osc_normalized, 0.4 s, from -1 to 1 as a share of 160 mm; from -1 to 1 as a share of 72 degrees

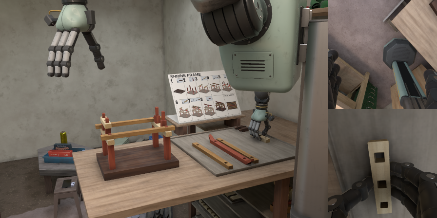R 172 -669 27, 0 0 -100, 62 78 0, 21, tips 0 -21 144, 23 18 147, 0 18 146, -23 18 147. L 429 315 486, 0 0 -100, 0 -100 0, 126, tips 0 76 145, 23 -74 147, 0 -74 147, -23 -74 147. Base. Camera -117 880 559, 47 -85 -24, -88 -48 -3

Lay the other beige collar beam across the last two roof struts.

[0.007, 0.014, 0.004, 0.000, 0.000, 0.000, 0.90, 0.000, 0.000, 0.000, 0.000, 0.000, 0.000, 0.000, 0.000, 0.000, 0.000, 0.000, 0.000, 0.000, 0.000, 0.000, 0.000, 0.000, 0.000, -1.00, 0.000, 0.000, 0.000, 0.000, 0.000, 0.000, 0.000, 0.000, 0.000, 0.000, 0.000, 0.000, 0.000, 0.000, 0.000]
